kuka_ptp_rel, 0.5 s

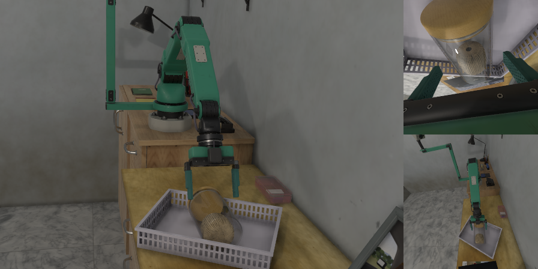R joints 0 53 76 23 0, 670 -5 850, 46 0 -89, 1 100 0, 110. Camera 1659 -310 1314, -93 25 -28, 24 97 6

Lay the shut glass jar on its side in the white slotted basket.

PTP_REL {A1 0.00, A2 -6.72, A3 2.63, A4 4.09, A5 0.00}
